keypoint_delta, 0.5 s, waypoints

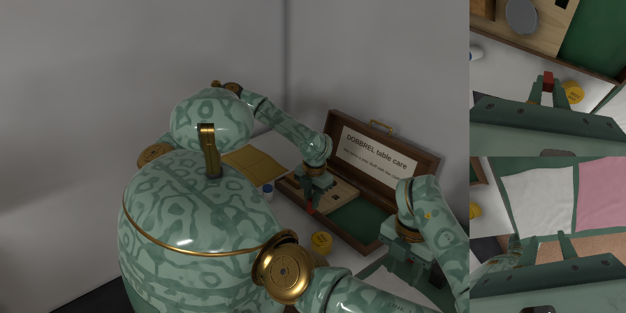R 307 709 577, 0 100 0, 63 -1 -78, 40. L 178 831 960, -2 100 -1, 66 1 -75, 19. Base. Camera 923, -4 56 83, 100 7 0

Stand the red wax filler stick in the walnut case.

R500500500 L586506582490500514517500490 B500500500
